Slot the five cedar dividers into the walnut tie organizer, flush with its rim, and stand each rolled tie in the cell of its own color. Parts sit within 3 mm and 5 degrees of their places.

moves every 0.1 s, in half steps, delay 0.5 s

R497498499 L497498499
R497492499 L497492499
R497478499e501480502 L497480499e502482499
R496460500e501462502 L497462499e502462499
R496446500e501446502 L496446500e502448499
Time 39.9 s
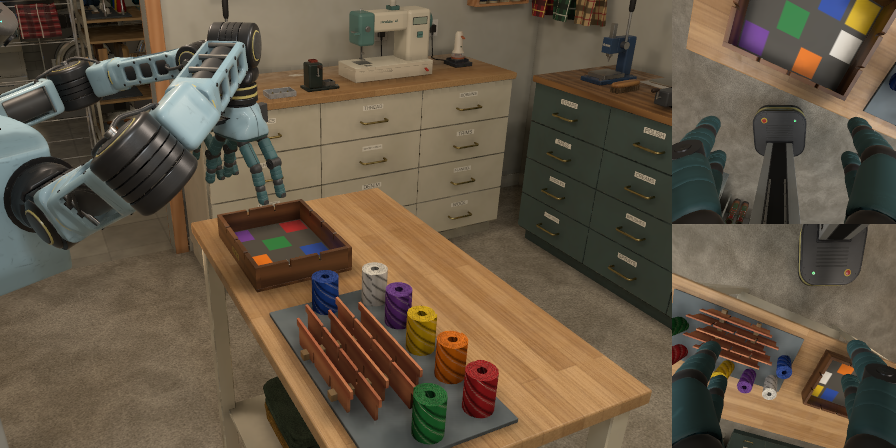C526 R462601497500600499427500568112t519434631i519566631m481566631r481434631e443566426 L432622577500600500573500432112t519566631i519434631m481434631r481566631e360585598

R494442499e501442502 L496442500e502444499
R497448499e502446499 L496446500e500446500
R497462499e503460501 L497462499e500462500
hold
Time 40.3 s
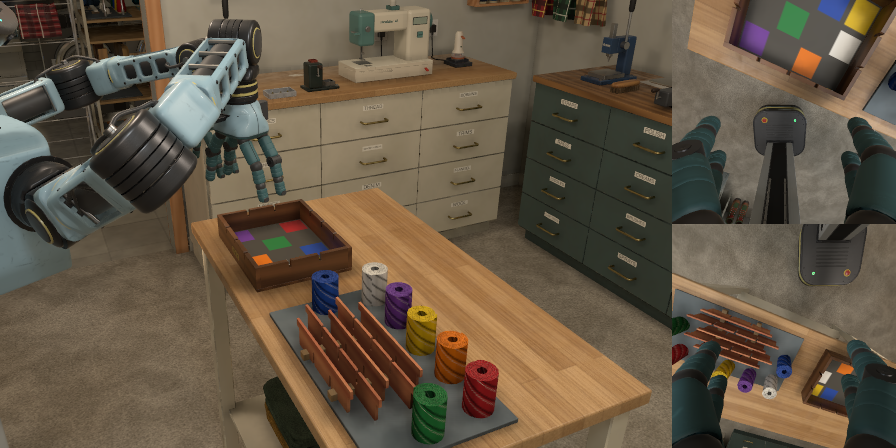C526 R462598497500600499427500568112t519434631i519566631m481566631r481434631e443563426 L432619577500600500573500432112t519566631i519434631m481434631r481566631e360582597

L497494499
hold
hold
hold
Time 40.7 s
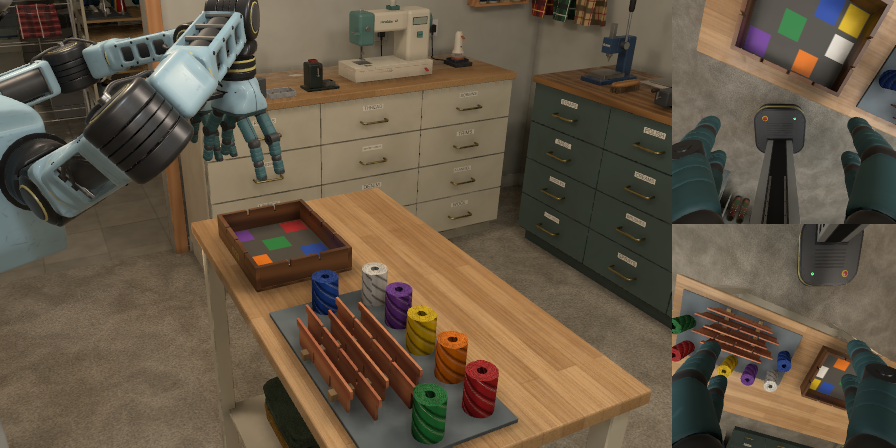C526 R462589497500600499427500568112t519434631i519566631m481566631r481434631e443554426 L432611577500600500573500432112t519566631i519434631m481434631r481566631e360573598

B506500500
B516500500
R499500503 B527500500
B537500500
B545499500
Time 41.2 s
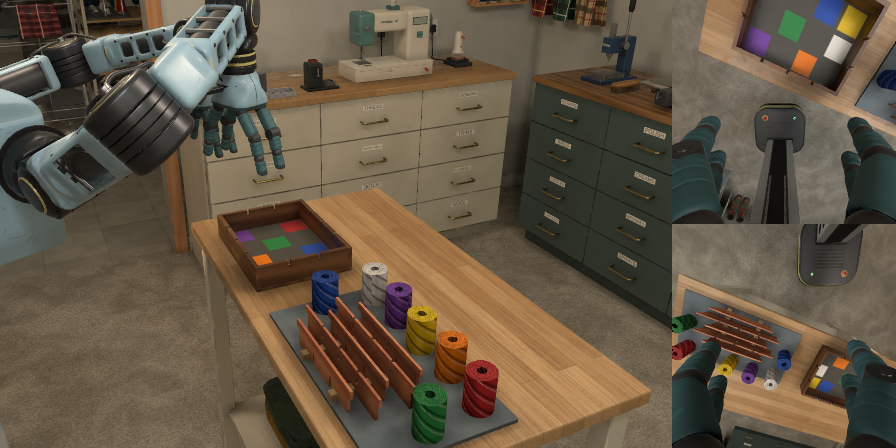C526 R462588497500600499427500568112t519434631i519566631m481566631r481434631e443553426 L432610577500600500573500432112t519566631i519434631m481434631r481566631e360573598

B551499499
B554499499
B553500500
B550500500
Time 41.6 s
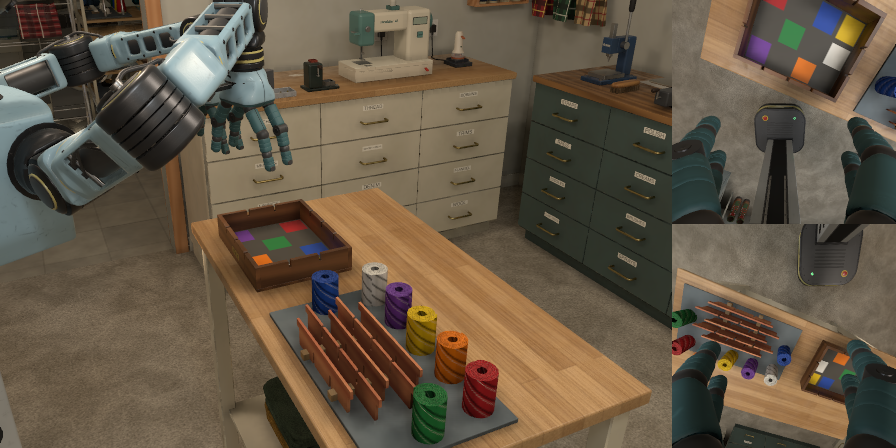C526 R468588504500600500427500568112t519434631i519566631m481566631r481434631e450553433 L438610584500600500573500432112t519566631i519434631m481434631r481566631e367573605

B545500500
B537499500
B527499500
B516500500
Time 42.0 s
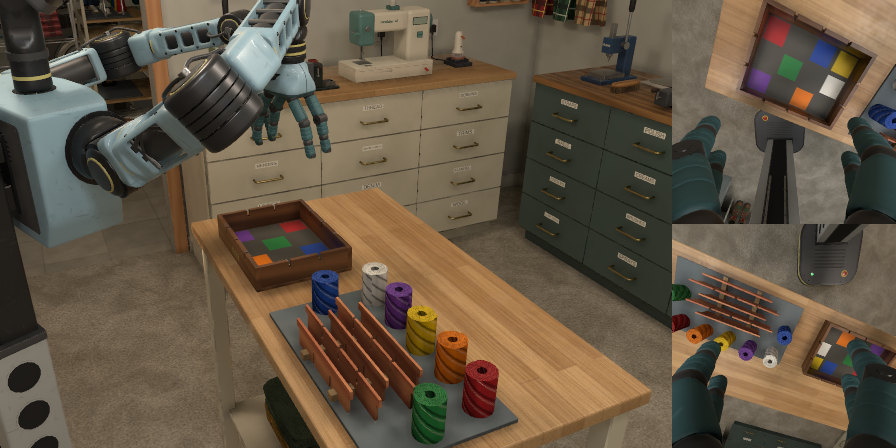C526 R484589520500600499427500569112t519434631i519566631m481566631r481434631e465553449 L454610600500600500573500432112t519566631i519434631m481434631r481566631e382573620

hold
hold
hold
hold
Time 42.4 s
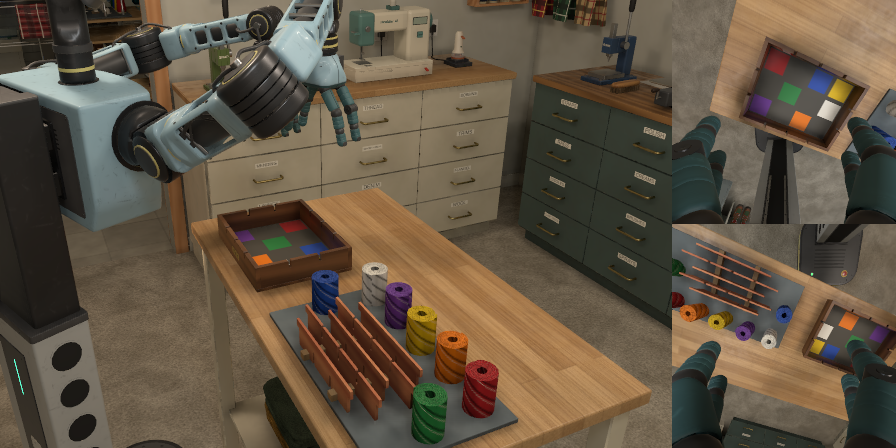C526 R495589532500600499427500568112t519434631i519566631m481566631r481434631e476554460 L465610612500600500573500432112t519566631i519434631m481434631r481566631e393573632

hold
hold
hold
hold
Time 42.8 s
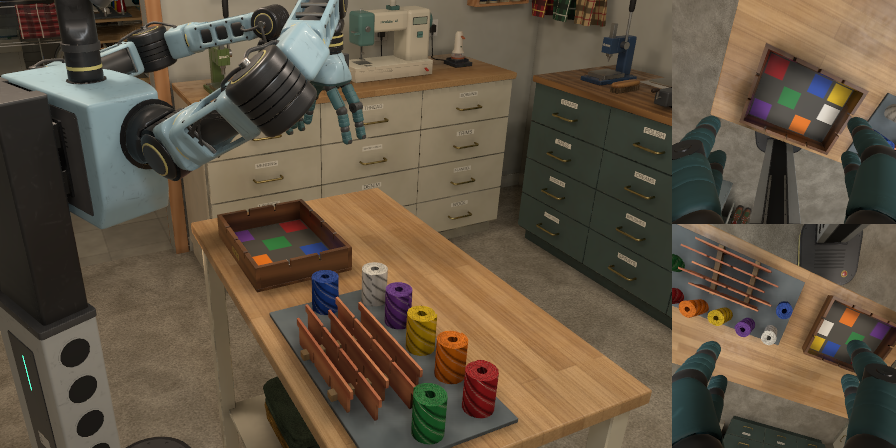C526 R495588532500600499427500568112t519434631i519566631m481566631r481434631e477554461 L465610612500600500573500432112t519566631i519434631m481434631r481566631e394573633

R495500496t500503500i500497500m500497500r500503500
R497504495t500512500i500488500m500488500r500512500
hold
Rt500511500i500489500m500489500r500511500
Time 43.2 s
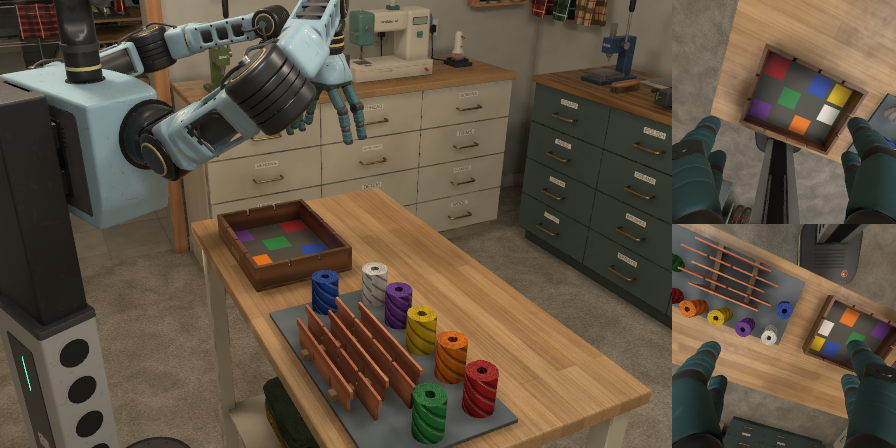C526 R496589533500600499427500569112t519434631i519566631m481566631r481434631e477553461 L466610613500600500573500432112t519566631i519434631m481434631r481566631e394573633

R497500499t500511499i500490499m500490499r500510499
Rt500511500i500489500m500489500r500511500
Rt500511500i500489500m500489500r500511500
Rt500512500i500488500m500488500r500512500
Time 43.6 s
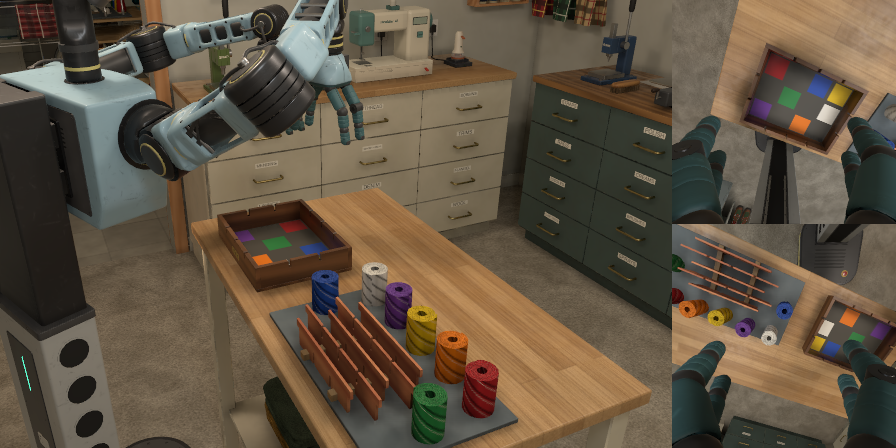C526 R496589532500600499427500568097t519444631i519557632m481557632r481443632e477554461 L466610613500600500573500432112t519566631i519434631m481434631r481566631e394573633

Rt500512500i500489500m500489500r500511500
Rt500512500i500489500m500489500r500511500
R494498499t500512500i500488500m500488500r500512500
Rt500512500i500488500m500488500r500512500
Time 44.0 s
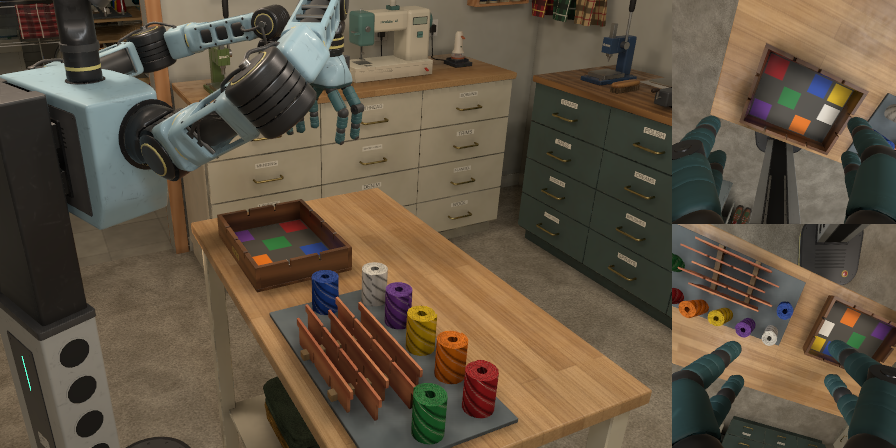C526 R496589532500600499427500568072t519457631i519545631m481545631r481455631e477554461 L466610613500600500573500432112t519566631i519434631m481434631r481566631e394573633

Rt500512500i500488500m500488500r500512500
Rt500511500i500487500m500487500r500513500
Rt500506500i500488500m500488500r500512500
Rt500504500i500494500m500494500r500506500
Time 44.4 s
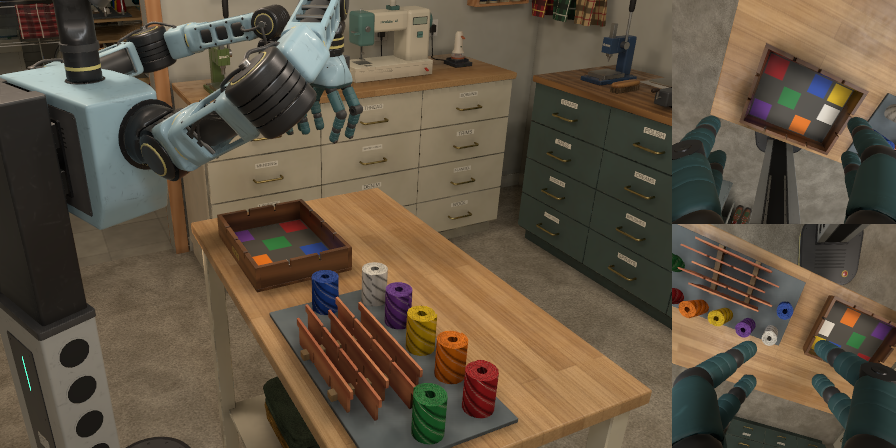C526 R496589532500600499427500569045t519471631i519533631m481533631r481467631e477554461 L466610613500600500573500432112t519566631i519434631m481434631r481566631e394573633

Rt500503499i500496499m500496499r500504499
Rt500501500
R501502494499498498500
R511508488499494498500i500499500m500499500r500501500e494500494
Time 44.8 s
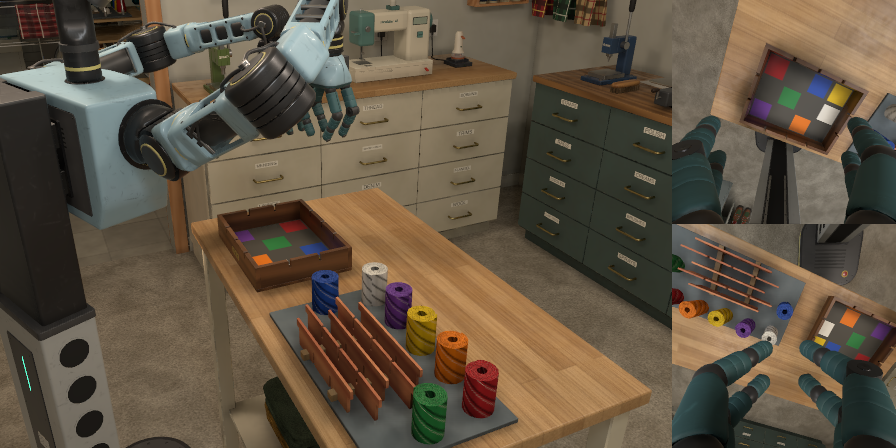C526 R496589532500600499427500568018t519484631i519518632m481518632r481482632e477554461 L466610613500600500573500432112t519566631i519434631m481434631r481566631e394573633

R523516481500488496500e488502489
R536524470499482494500e482502483
R546532457497476492500e479506478
R555540444495470492500e476508473
R559550432495464492500e472514466
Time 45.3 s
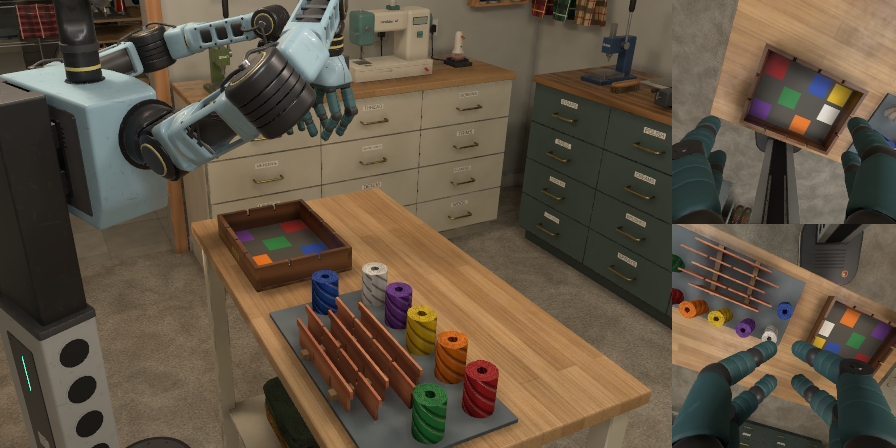C526 R496589532500600499427501568012t519486631i519515631m481515631r481485631e477555460 L466610613500600500573500432112t519566631i519434631m481434631r481566631e394573633

R562560421493458493500e468518464
R560570411494452494500e466528460
R554580402492448495500e464536459
R543592400492446498500e467546459
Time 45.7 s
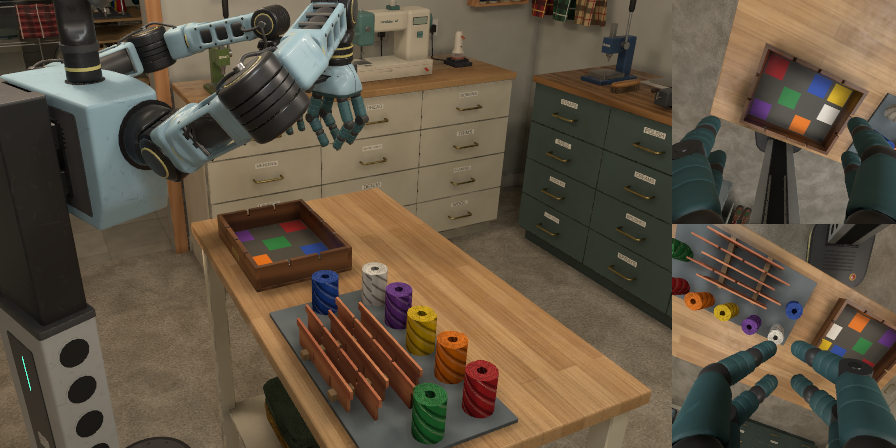C526 R503594526503600499420503560012t519486631i519514631m481514631r481486631e474556457 L466610613500600500573500432112t519566631i519434631m481434631r481566631e394573633

R531600403493442500500e466550460
R519608410495440503500e468556464
R507610420496438505500e470560467
R496610434497440507500e475564471
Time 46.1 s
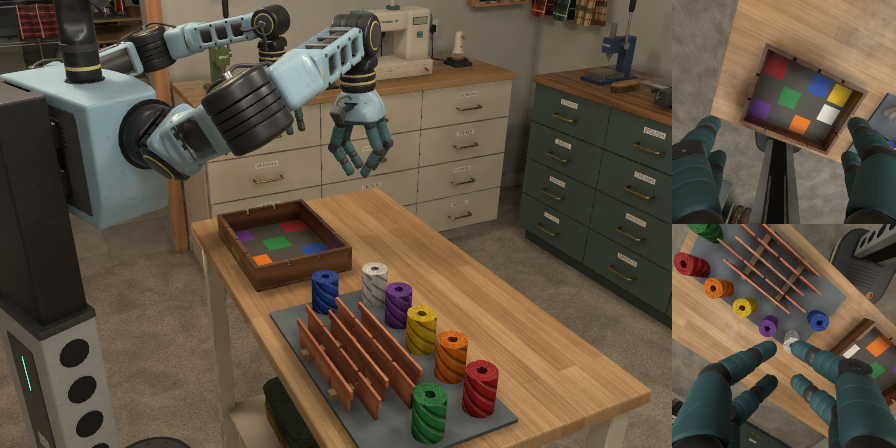C526 R514604513506600497408507539012t519486631i519514631m481514631r481486631e468560450 L466610613500600500573500432112t519566631i519434631m481434631r481566631e394573633

R489606448499442506500e479560478
R484598463501446506500e482554483
R480586475501452506500e484548486
R480568484503462505500e486540490
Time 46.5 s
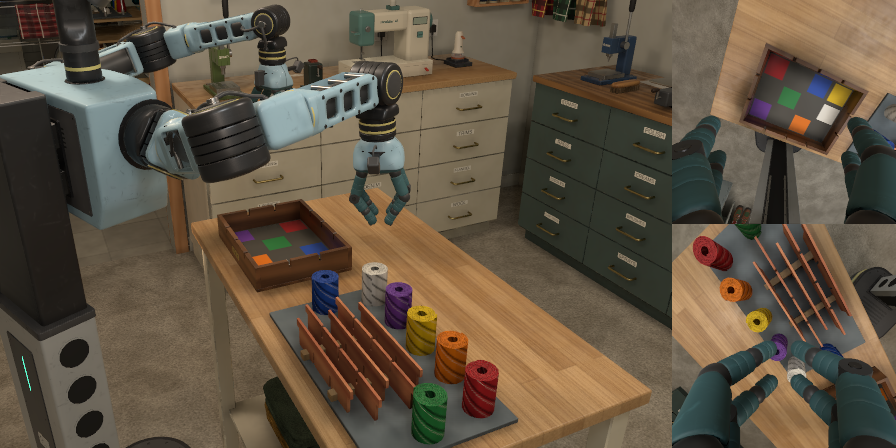C526 R519621497506600497400506507012t519486631i519514631m481514631r481486631e462569444 L466610612500600500573500432112t519566631i519434631m481434631r481566631e394573633

R483550492502472503500e495530496
R488530496501482502500e495520496
hold
hold
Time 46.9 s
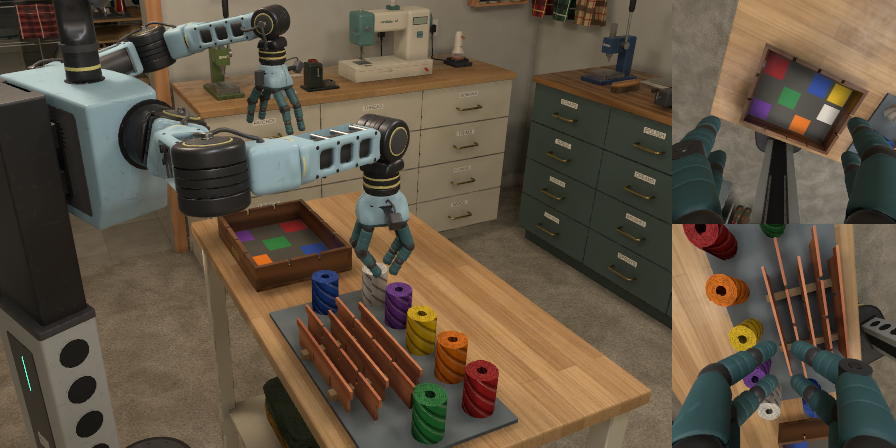C526 R518639489502600499403502474012t519486631i519514631m481514631r481486631e458578440 L466610613500600500573500432112t519566631i519434631m481434631r481566631e394573633

hold
R497502499
R496516500
R496536500500502500500
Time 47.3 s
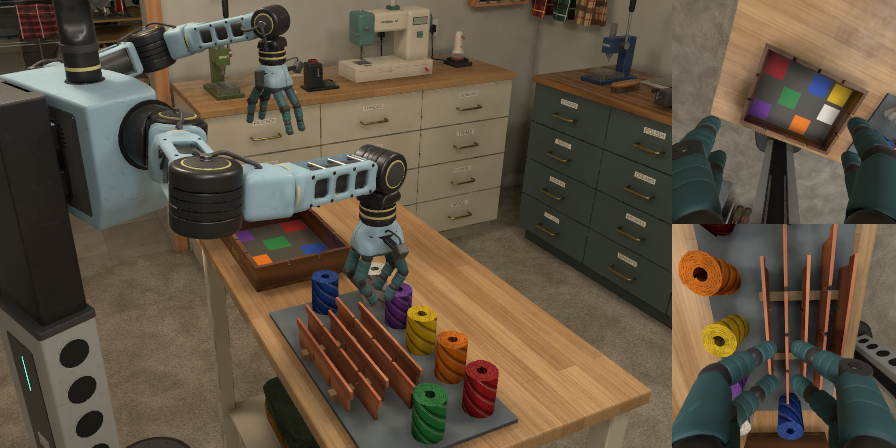C526 R516648487500600500409500459012t519486631i519514631m481514631r481486631e457582439 L466610613500600500573500432112t519566631i519434631m481434631r481566631e394573633

R496554500
R494566499
R494572499
R494572499e519510507
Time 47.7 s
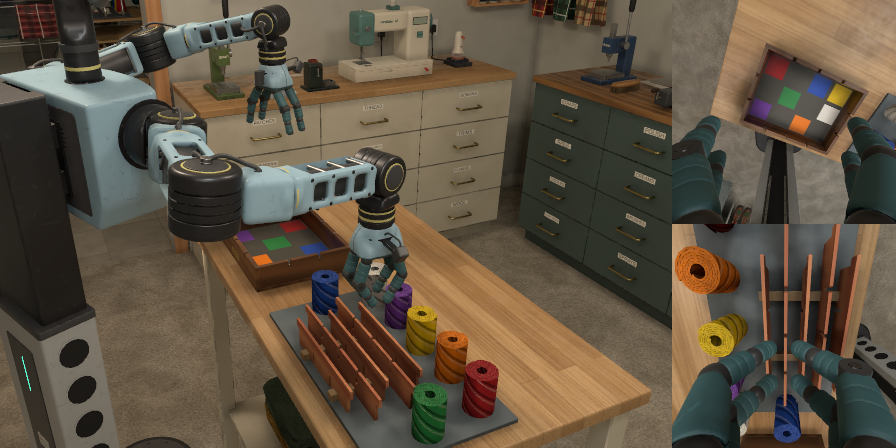C526 R515649487500600500409500459012t519486631i519514631m481514631r481486631e457582439 L466610613500600500573500432112t519566631i519434631m481434631r481566631e394573633

R496564500
R496554500
R496542500
R497532499
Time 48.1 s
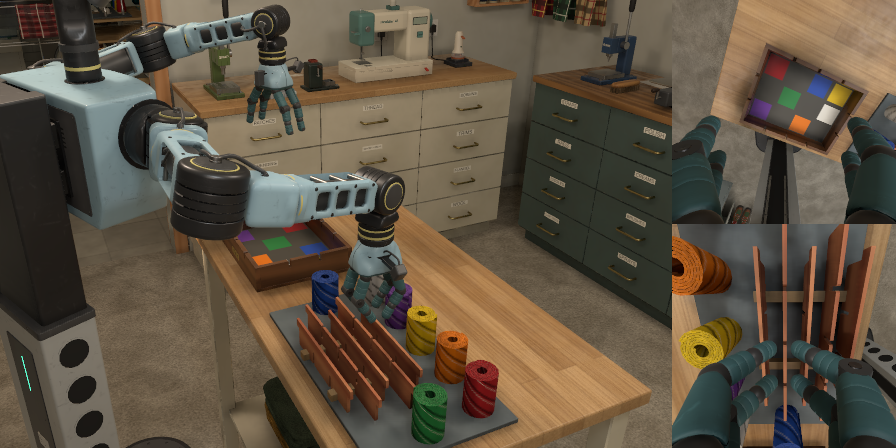C526 R515659487499600500409499459012t519486631i519514631m481514631r481486631e459582440 L466610613500600500573500432112t519566631i519434631m481434631r481566631e394573633

R497518499
R497508499
hold
hold
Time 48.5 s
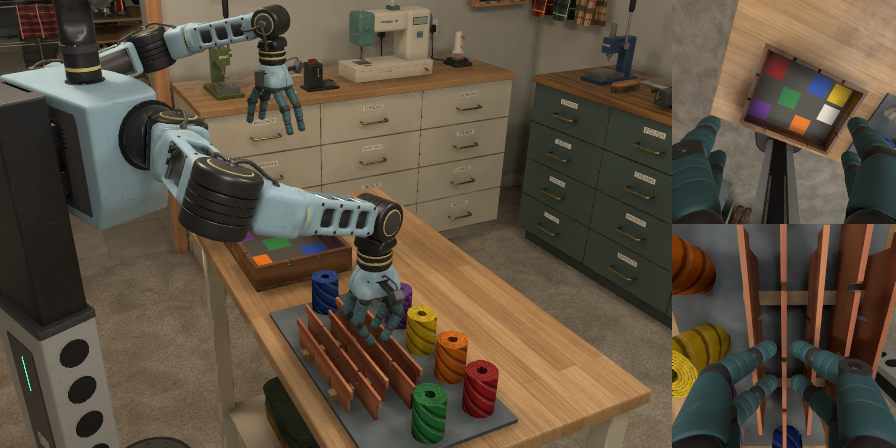C526 R515670487500600500409500459012t519486631i519514631m481514631r481486631e462583441 L466610613500600500573500432112t519566631i519434631m481434631r481566631e394573633

hold
Rt500506500i500495500m500495500r500505500
hold
Rt500506500i500495500m500495500r500505500
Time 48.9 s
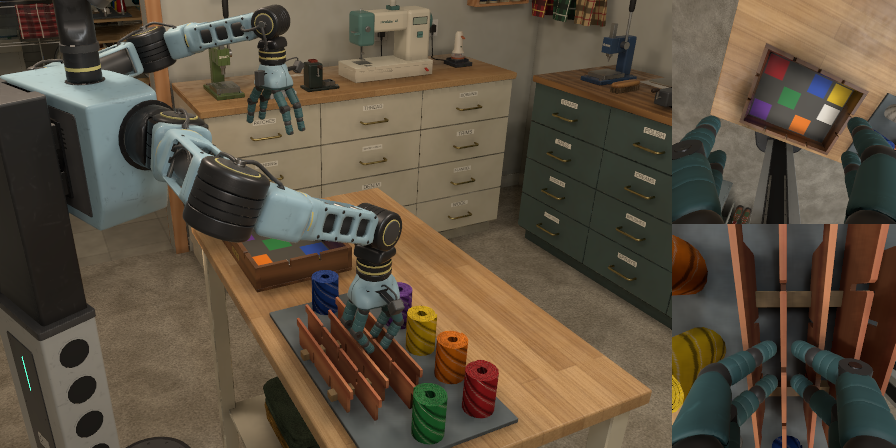C526 R515672487500600500409500459012t519486631i519514631m481514631r481486631e463583442 L466610613500600500573500432112t519566631i519434631m481434631r481566631e394573633

Rt500506500i500495500m500495500r500505500
Rt500501500i500499500m500497500r500505500
Rt500505498i500494498m500494498r500505498
Rt500511494i500483491m500484491r500515492
Rt500518490i500474484m500474484r500524485
R497490499t500519489i500472482m500472482r500526483
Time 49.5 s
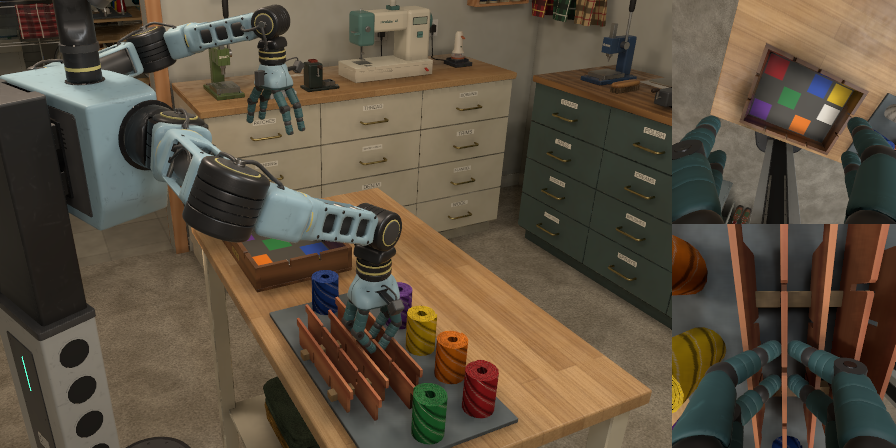C526 R515672487500600500409500459003t519491632i519510631m481510631r481490631e463583442 L466610613500600500573500432112t519566631i519434631m481434631r481566631e394573633

R497472499i500473483m500473483r500525484
R496446500
R496422500t500517490
R496414500i500473484e475498490
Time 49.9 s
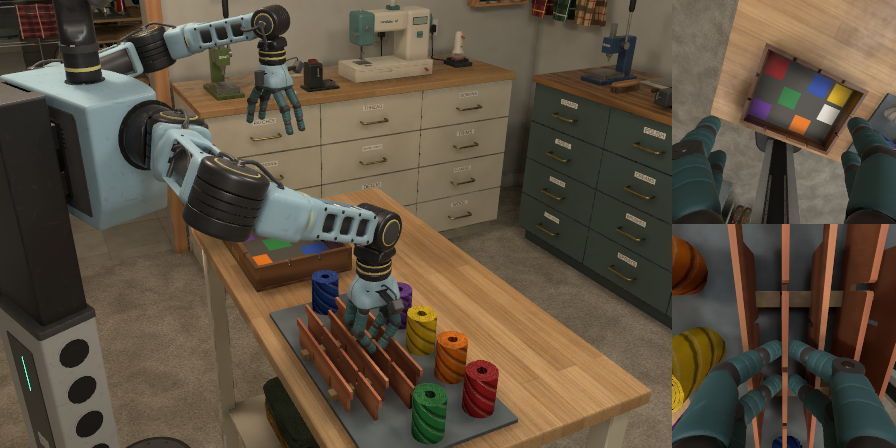C526 R515672487500600500409500459000t519493631i519509631m481508631r481493631e463583442 L466610613500600500573500432112t519566631i519434631m481434631r481566631e394573633

R497420499
R498442501
R500466500
hold
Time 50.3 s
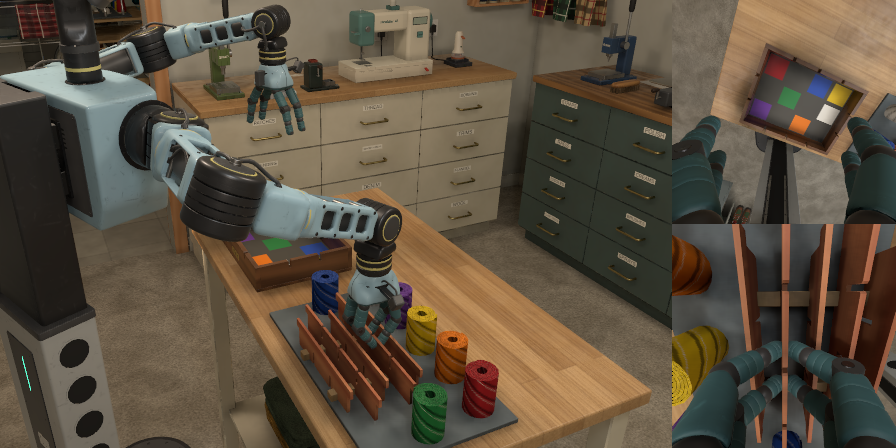C526 R515667487500600500409500459000t519494631i519508631m481508631r481493630e460582441 L466610613500600500573500432112t519566631i519434631m481434631r481566631e394573633

R497496499
hold
hold
R494478509 L484504520498494501500
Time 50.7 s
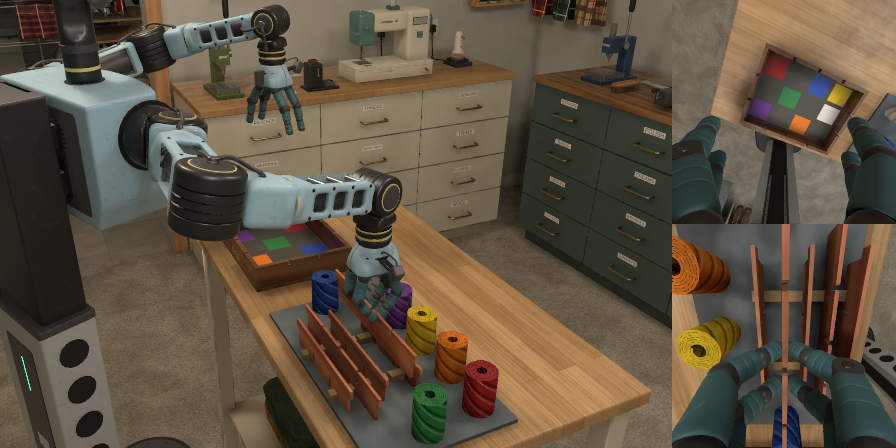C526 R515654487500600500409500459000t519494630i519508631m481508631r481493630e457582439 L466610613500600500573500432112t519566631i519434631m481434631r481566631e394573633

R489460524 L471508537497488502500e474498523
R476452560 L460514556492476505500e465494531
R462460597 L455514564488466507500e459496533
R452476627 L453516565485458510500
R448488643 L455516564485456510500
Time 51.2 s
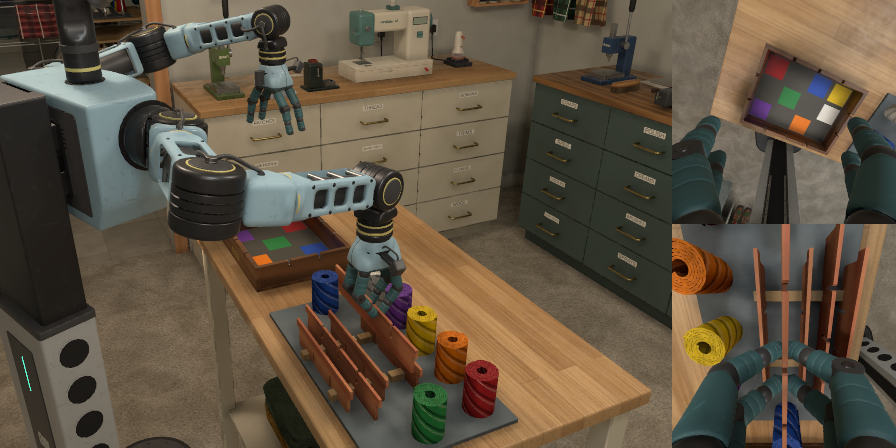C526 R515654487500600500409500459000t519494630i519508631m481508631r481493630e457582439 L466610613500600500573500432112t519566631i519434631m481434631r481566631e394573634

R445496650 L455514564485454510500
R442498652 L455514564484454508500
R440498653 L452514563485456507500
R440498653 L452516563484456505500
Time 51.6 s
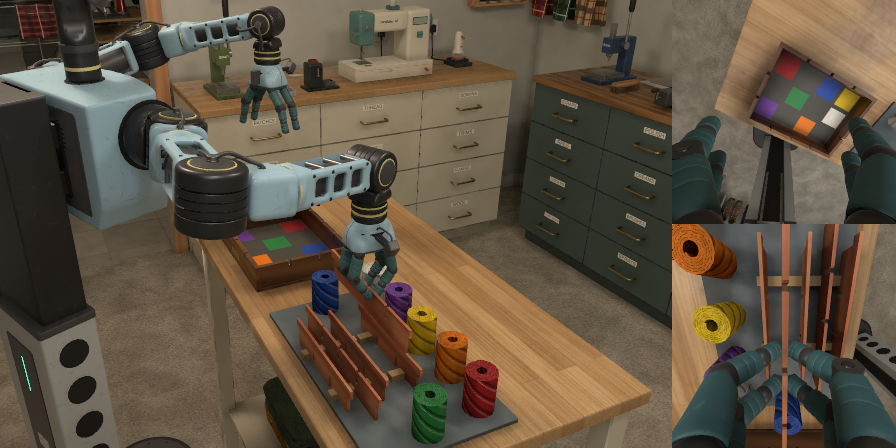C526 R511647498500600500409500459000t519494630i519508631m481508631r481493630e463582442 L460612621497600495582499443112t519566631i519434631m481434631r481566631e387573639

R441498655 L452514563483456503500
R441500655e595526648 L453516565482456502500
R442500657e580522658 L452514563482456502500
R441498655e563516664 L452516563482456502500
